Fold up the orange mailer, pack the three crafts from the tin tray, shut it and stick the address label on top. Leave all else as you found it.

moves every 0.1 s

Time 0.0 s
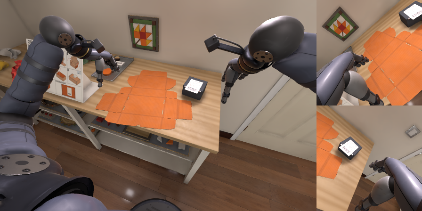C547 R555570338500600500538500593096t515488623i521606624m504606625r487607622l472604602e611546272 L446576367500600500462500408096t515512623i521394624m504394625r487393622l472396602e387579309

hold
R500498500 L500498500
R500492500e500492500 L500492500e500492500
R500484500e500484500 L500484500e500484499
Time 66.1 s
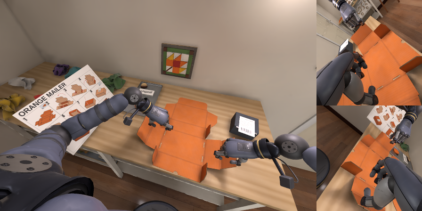C547 R564635300494600503406493534016t517524607i517568608m506543574r490540566l479540560e631566229 L503633339510599511407506535030t515484607i516422607m506457575r490460566l479461560e406602310

R468504487i500497499m500501500l500499500 L541509483502499503500
R472509491499500500500t501510497i502489496m500500498r500500498l500500498 L540515484502499504500
R475512494t500501500i500499500m500501500r500500501l500499500 L539518485502500504500
R478514496r500500501 L535517487501500503500
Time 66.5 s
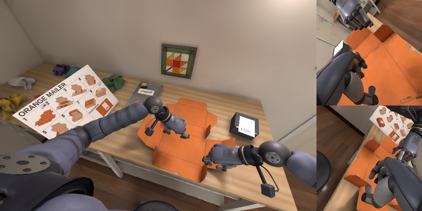C547 R554639297494600502406493534007t518531605i518561606m506543573r490540565l478539559e630569233 L518639332505599513406500535030t515484607i516422607m506457575r490460566l479461560e422609313

R482514497t499497501 L526514490501499502500
R490508498 L513507494
Ri500501500
hold
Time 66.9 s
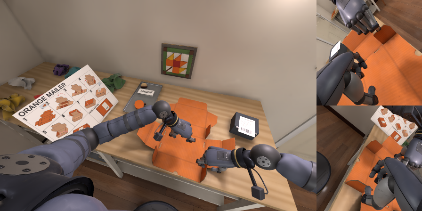C547 R549643296494600502406493534013t517528606i517566608m506544574r490540566l478539560e628571236 L525643330502599514406498534030t515484607i516422607m506457575r490460566l479461560e429611313

hold
Li500499501
Lt501503505i500495507m500500506r500500502
Lt502510513i501486515m499494525r500503515l501502508
L500500500t501519516i502478515m498470544r498484543l500496531
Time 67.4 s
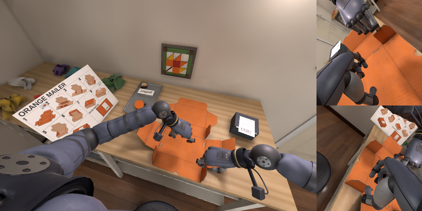C547 R549643296494600502406493534013t517528606i517566608m506544574r490540566l478539560e628571236 L525643330503599514406498534037t517488613i516415616m505457584r490461571l479462562e428611313

Lt499523510i504480508m499445542r496450552l496469547
Li503494503m502448525r497435536l493438534
Lt499509500i502499501m499469506r500455512l494444512
Li502499500m499484500r501480499
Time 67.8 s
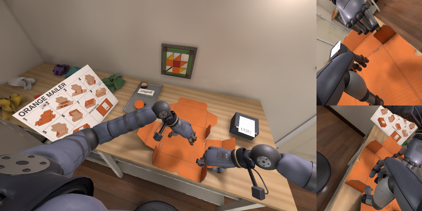C547 R549643296494600502406493534013t517528606i517566608m506544574r490540566l478539560e628571236 L525643330503599514406498534096t516511623i520396625m506402626r487403623l473409608e428611313

Lt499501500m498492499r500491499l499489495
Ri500499500 Lt499499500i500501500m499501499r500498499l499498499
R500501499 L501509499t500495501i500505501m500504499r500503499
R500503499 L502522498t500494501i500505501m500505500r500504500l500499500
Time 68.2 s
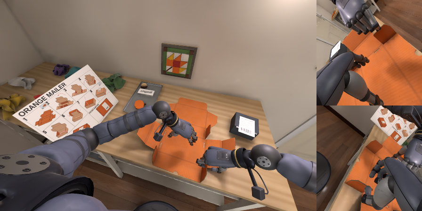C547 R549643296494600502406493534012t517528606i518566608m506544574r490540566l478539560e628571236 L526644330503599514406498534096t515510623i521398625m504398625r488398622l472400604e428611312

R500504499 L502530497t500492502i500504501m500500501r500502500l500500501
R499504499 L502532497t500498500i500501500m500501500
R499504499 L501528498m500501500
R500504500 L500523499l500501501
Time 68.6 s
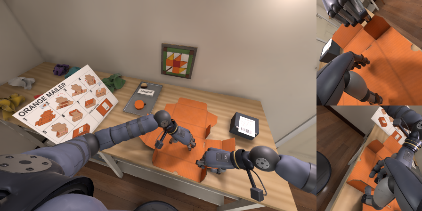C547 R549644295494600502406493534012t517528606i518566608m506544574r490540566l478539560e628572236 L526657328503599514406498534089t515505624i521401626m504400625r488400622l472400605e429615308

R500504500 L500519500l500500501
R499505499t501501500i500498500e500499502 L500516500
R500509500t501505500i501495500 L499517500500500502500
R502514502i500496500
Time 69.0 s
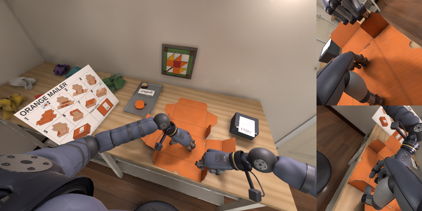C547 R549647296494600503406493534010t517529606i518564608m506544574r490540566l478539560e629573238 L528660329506599513406501534090t515506624i520401626m504400625r488400622l472402606e430616308

R503516502t500501500i500499500 Ll500498499
R502514502t500502499i500497498m500500499r500500499l501501499 Lt500499501
R502508502t500501500i500499500m500499500r500500499l500501500 Li501498500
R501503501t500502499i501496499m500500499l500500499 L498516501501500505500
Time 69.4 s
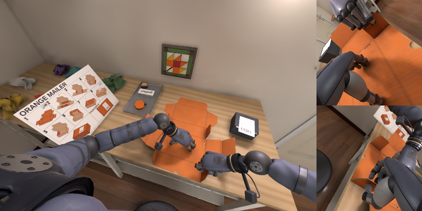C547 R549652295494600502406493534005t518533606i518561607m506544573r490540566l479539559e627575238 L528660329506599513406502534090t515506624i520402626m504400625r488400622l472401605e429616308

Rt500498501i500500501m500500501l500500501 Li502497499
R502501502t500500501i500499501r500500501
Rt500504501i500496501 Li502497499
Lt499499500i502497500
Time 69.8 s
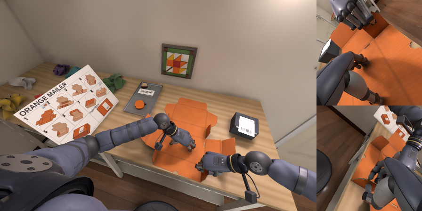C547 R549652295494600503406493534003t518533607i518559608m506544574r490540566l478539560e627575238 L528660329506599513406501534090t515506625i520402625m504400625r488400622l472401605e429616308

Rt500504500i501494500
Rt500498499i501494499 Li502496500
R501501502t500499499i500499499
Rt500503498i500498498m500500498r500500498l500500498 Lt499499500
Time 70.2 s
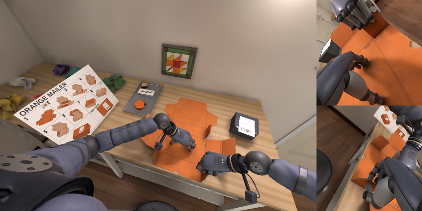C547 R549652295494600503406493534000t518534606i519553608m506544574r490540566l479539560e628575238 L528660329506599513406501534089t516506625i520402626m504400625r488400622l472401605e429616308

Rt501509496i501494496m500500497r500500497l501500497 Li503496499
Rt501512494i502491494m500500497r500500497 Li503496498
Ri501493496m500500497r500500497l501501497
Rt501511494i501493496m500500497r500500497 Lt498499500i503495498
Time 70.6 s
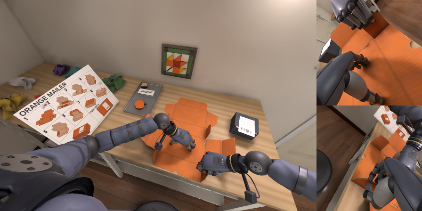C547 R549652295494600503406493534000t518536606i520551606m506545572r490540563l479539557e627575238 L528660329506599513406501534090t516506624i521401625m504400625r488400622l472401605e429616308

R502498506499500501500t501511495m500500497r500500497l500500498
R503495512498500501500i499492495m500500497r500500497l500500498
R505494519497500501500m500500497l500500498 Li502496500
R506496525496500501500m500500497r500501497l500501498
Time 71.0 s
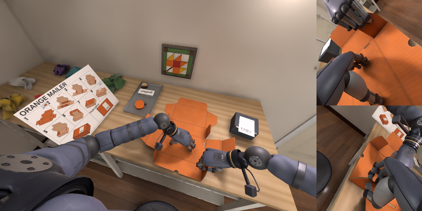C547 R549650299492600500406493534000t518537606i520551607m506545568r490540559l479540554e627575241 L528660330506599514406501534090t515506624i521401625m504400625r488400622l472401605e430616308

R508500529495500501500 Lt498499500
R509504531495500502500m500500497l500501498
R510510531495500502500r500501498 Li503496499
R510514528495500502500e488507520
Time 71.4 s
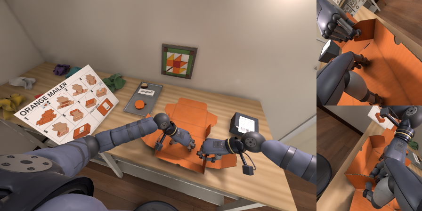C547 R552650310490599493407493535000t519537606i519552607m506545564r490541557l478541552e623578248 L528660330506599514406501534089t515505624i520401625m504400625r488400622l472401605e430616308

R509518524495500501500t500509495m500500498r499501499l500501499
R508520520496500501500
R507520515496500501500r500502499 Li503496499
R506520511497500501500
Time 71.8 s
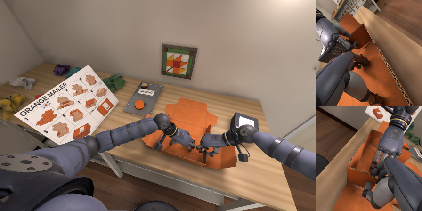C547 R554655317488598487407493535000t520537606i519551607m506545562r490542556l478542551e618582255 L528661329506599514406501534090t515505624i521401625m504400625r488400622l472401605e430616308

R504516507 Lt498500500
R503511503499500500500 Li504496500
hold
R502507500
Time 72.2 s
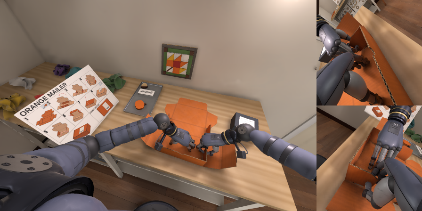C547 R555659319487598484407493535000t520537606i519551607m506545562r490543555l478542551e616583257 L528661329506599513406501534091t515506624i522399626m504401625r488400622l472401605e430616308

Rt498510495i502491494 Lt498502500i503495499m500498500r500498500l500498499
Rt499517490i503485489m500500502r499500501l501499501 L498510500m500496501r500497500l500497499
Rt500521487i504482485 L498502500i502496499r500498500
Ri504481485m500500501 L498492499499497506500t500502500m500496501
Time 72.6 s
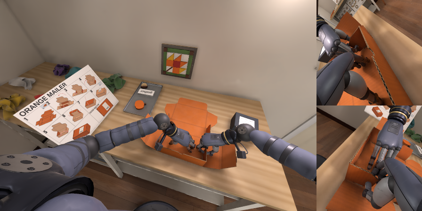C547 R555659319487598484407493535000t520537606i520551607m506545562r490543556l478541551e616583256 L527660329504599514406500534095t513508624i523396625m504399625r488398622l472399604e429616308

Rt500522486 L498483497497492508500t501501500i500499500
Rr500500499l500501499 L499476496495488510500t502500500i498502501m500499500
Ri505480484 L498475496494486510500i497503501m500501500
L498477496494485510500i498503501
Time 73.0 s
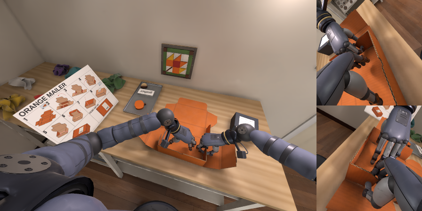C547 R555659319487598484407493535000t520537606i520551607m506546562r490543556l478542551e616583256 L525651327490599506402489519096t515508624i522397625m504397626r488398622l472399604e432614310

L498480496493485511500
L499486494496485510500m500501500
L499494491500484509500
L499499489501483509500
